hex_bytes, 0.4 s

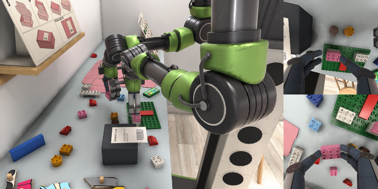R -119 456 783, 0 100 0, 53 0 -85, 44, tips 0 -31 145, 12 30 146, -12 30 146. L -19 446 662, 0 100 0, -16 0 99, 44, tips 0 31 145, 12 -30 147, -12 -30 146. Base. Camera 1281, 2 50 86, 100 -3 0

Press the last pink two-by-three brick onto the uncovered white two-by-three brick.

B429B87558027F7BF4C6780084E7E68007B27F18007B37F4C545546327F67ED5AFBC38007EE80280081A7FB8008197FB800800800
